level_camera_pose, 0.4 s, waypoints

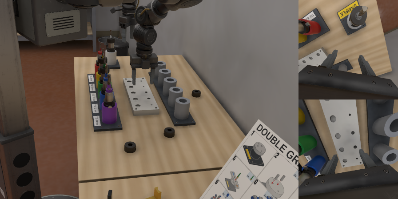R 8 632 1338, 0 100 0, 97 -1 23, 66. L -78 560 1701, 0 100 0, 48 0 88, 66. Base. Camera 738, 3 47 88, 100 -6 0
R502658585500600500597499523066 L480640675500600500548500588066 B500500500

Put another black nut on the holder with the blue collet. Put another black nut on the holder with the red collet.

R502658584500600500597500523066 L481640675500600500548500588066 B525497379
